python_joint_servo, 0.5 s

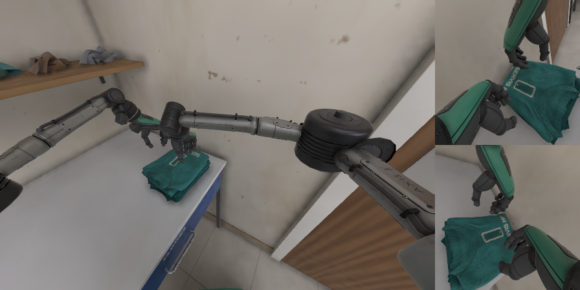R joints 90 6 -91 81 56 -80 77, 521 105 987, -10 0 -100, 99 3 -10, 32, tips 15 24 124, 21 70 126, 4 70 125, -13 71 122, -28 73 109. L joints 76 41 -63 66 94 -75 -45, 599 219 985, -5 9 -99, -43 90 10, 32, tips 15 -23 124, 21 -70 125, 4 -70 125, -12 -71 122, -28 -73 110. Torso joints 301. Base. Head -3 36. Camera 119 -6 1367, 77 -4 -64, -5 -100 0
right.servo_j([1.576, 0.104, -1.584, 1.415, 0.979, -1.392, 1.339])
right.gripper.move(0.032)
right.move_thumb(0.015, 0.024, 0.124)
right.move_index(0.021, 0.070, 0.126)
right.move_middle(0.004, 0.070, 0.125)
right.move_ring(-0.013, 0.071, 0.122)
right.move_little(-0.028, 0.073, 0.109)
left.servo_j([1.320, 0.713, -1.108, 1.146, 1.635, -1.302, -0.793])
left.gripper.move(0.032)
left.move_thumb(0.015, -0.023, 0.124)
left.move_index(0.021, -0.070, 0.125)
left.move_middle(0.004, -0.070, 0.125)
left.move_ring(-0.012, -0.071, 0.122)
left.move_little(-0.028, -0.073, 0.110)
torso.move(0.301)
base.move(0.000, 0.000, 0.000)
head.move(-0.052, 0.621)

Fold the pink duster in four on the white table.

right.servo_j([1.577, 0.103, -1.584, 1.419, 0.977, -1.395, 1.342])
right.move_index(0.021, 0.070, 0.125)
left.servo_j([1.318, 0.718, -1.107, 1.153, 1.636, -1.301, -0.792])
base.move(-0.024, 0.032, 0.199)
